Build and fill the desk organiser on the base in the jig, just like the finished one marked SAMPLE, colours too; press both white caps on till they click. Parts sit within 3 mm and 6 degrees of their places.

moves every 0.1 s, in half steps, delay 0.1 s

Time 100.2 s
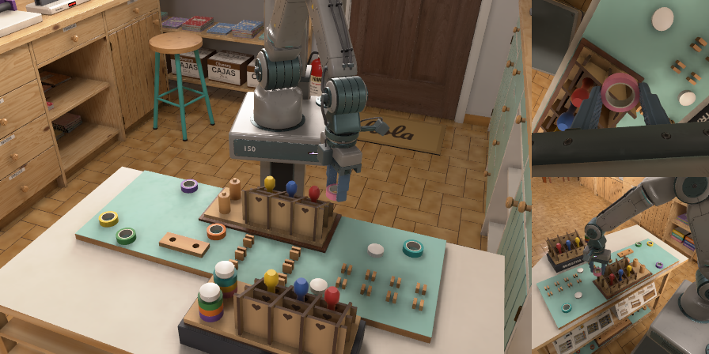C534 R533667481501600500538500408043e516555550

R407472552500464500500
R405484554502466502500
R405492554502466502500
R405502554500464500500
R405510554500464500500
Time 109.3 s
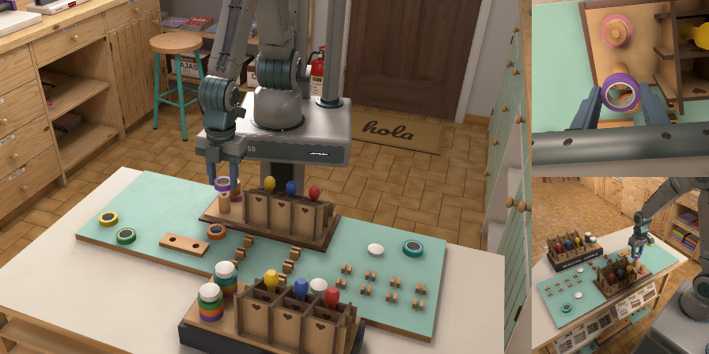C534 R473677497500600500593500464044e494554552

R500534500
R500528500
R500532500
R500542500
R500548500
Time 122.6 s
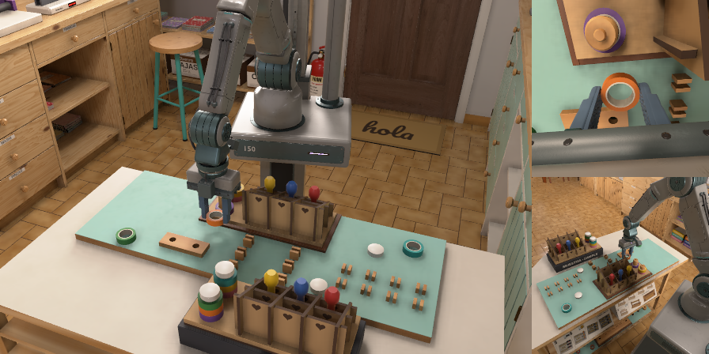C534 R470684482500600499593500464043e491561540

R514436571
R514470571
R511498557
R506508532
hold
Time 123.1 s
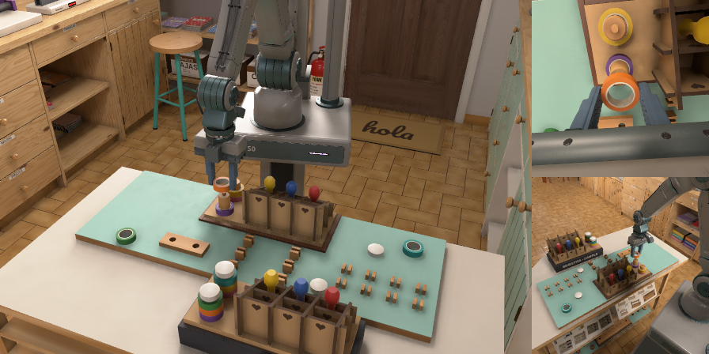C534 R473677497500600500593500464043e494553554

hold
hold
hold
R500516500
R502532500
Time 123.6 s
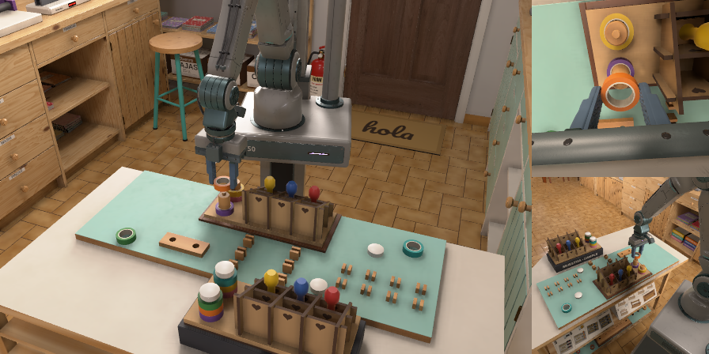C534 R473678497500600500593500464043e494553553

R502534500
R500530502
R500538502
R500548498
R500542498
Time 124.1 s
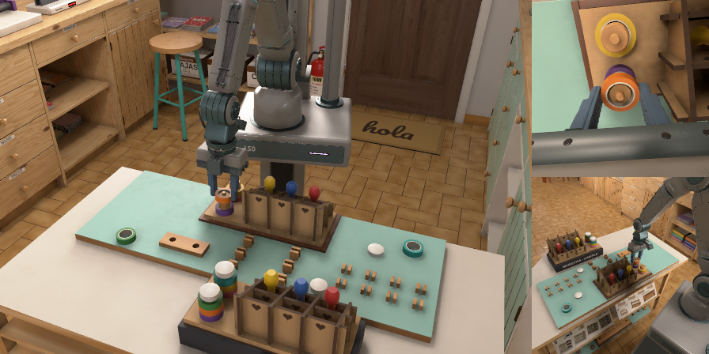C534 R473688497500600500593500464043e492558545

R500524500
R500510502
hold
hold
R500504502500502500513
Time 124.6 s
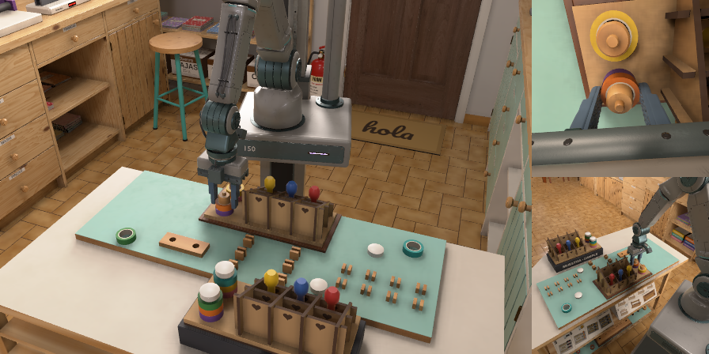C534 R473691497500600500593500464043e491559543

hold
R498502500500500500500
hold
hold
hold
R500472500
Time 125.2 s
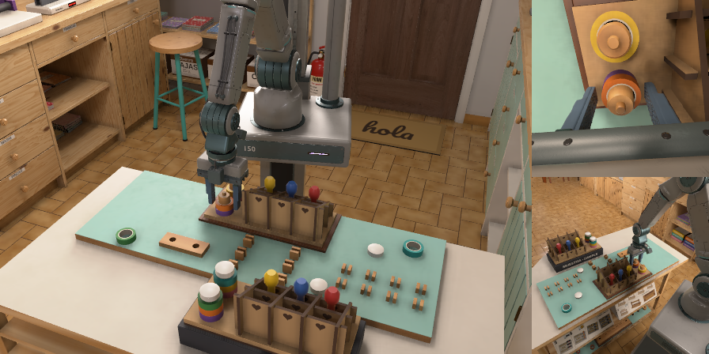C534 R473692498500600500593500464056e491559543

R500442500
R502414502
R506406500
R526418492
R551440485502500500507
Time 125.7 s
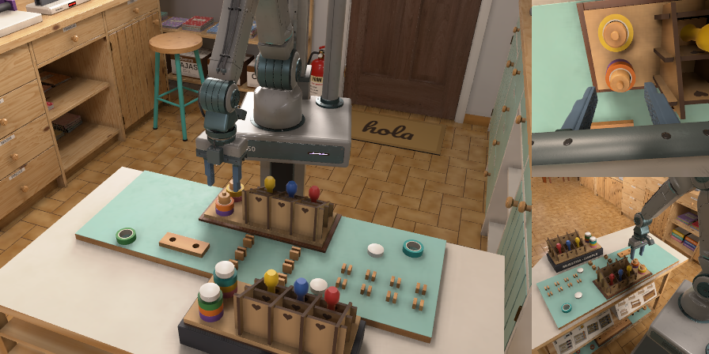C534 R474674497500600499593500464056e496551557

R579468477
R597488472500500500500
R602500472
R604502472
R604504470
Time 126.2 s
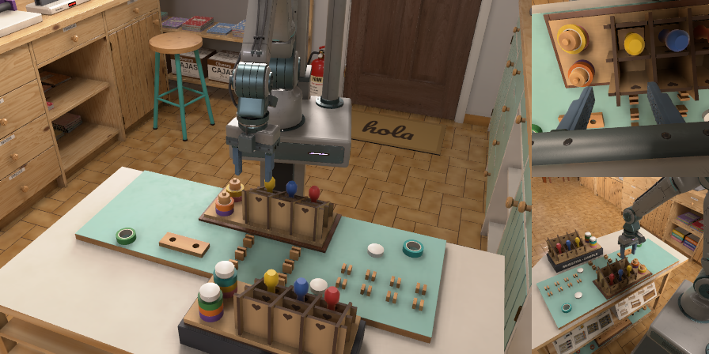C534 R497668491500600500593500464063e504551557

R604506470
R604508470
R602510472
R602510472
R602512472
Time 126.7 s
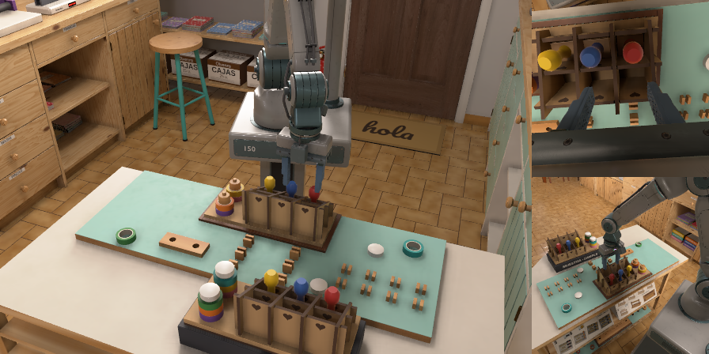C534 R524670483500600500593500464063e513555549

R602514472
R602516470
R602518472
R602522472
R601524472
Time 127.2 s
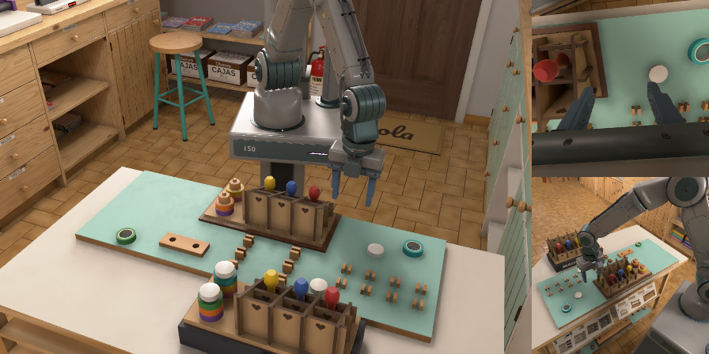C534 R551674476500600500593500464063e525563539

R599530472
R597536474
R593540474
R575540479
R551534485
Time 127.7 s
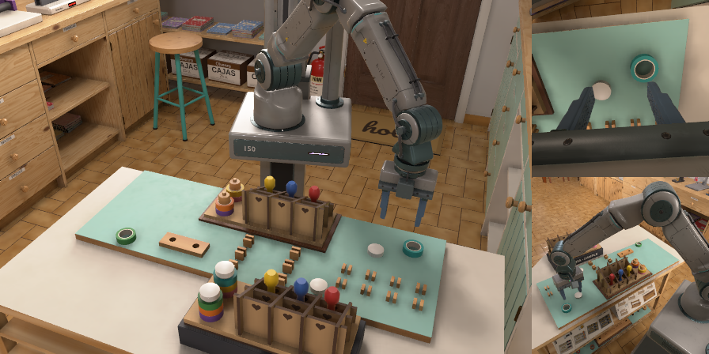C534 R577683468500600501593500464063e539576530

R526520492498500498500
R508506498
hold
hold
R498524498
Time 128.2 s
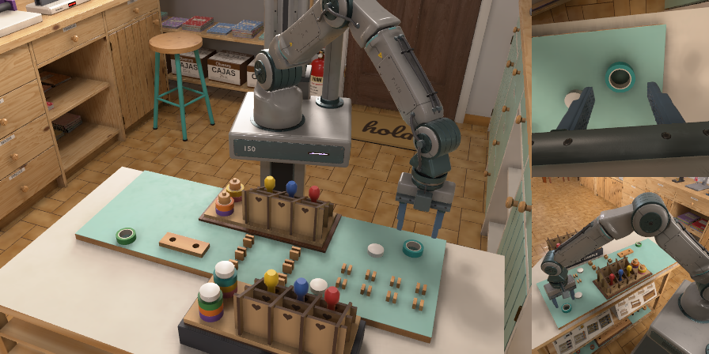C534 R582687467501600500593499464063e541578528

R498546498
R498556498
R500550500
R500534500
R500520500
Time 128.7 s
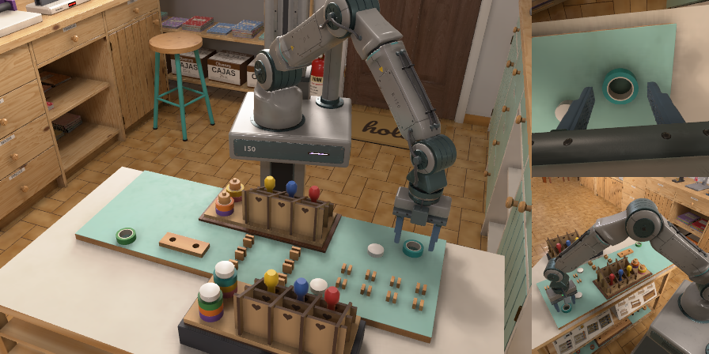C534 R581698467501600500593499464063e544584524

hold
hold
R500500500500500500460
R500500500500500500460
R500502500500500500460
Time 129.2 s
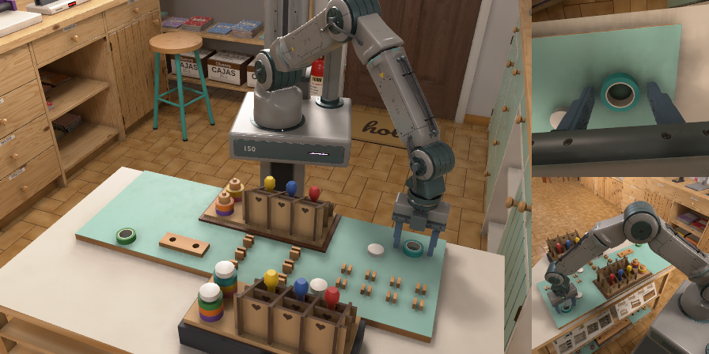C534 R581700467501600500593499464049e544584524

R500500500500500500490
R500500500500500500490
R500500500500500500490
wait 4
R496472502
R490444505
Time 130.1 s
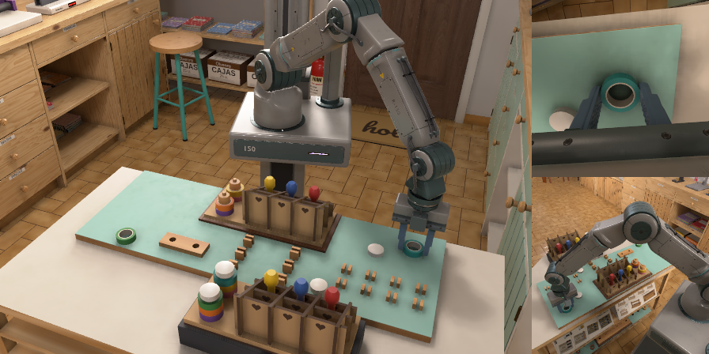C534 R581698467501600500593499464044e543583525

R469422514
R447420523
R428426530
R416440537
R406454540
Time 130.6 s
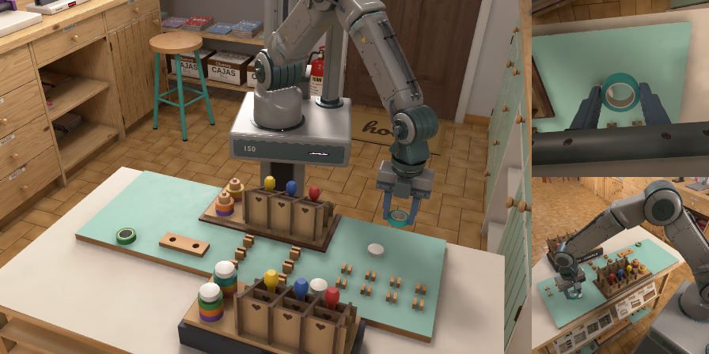C534 R567679473501600499593499464044e532567536

R402462542
R402468544
R402474544
R400478544
R398482544
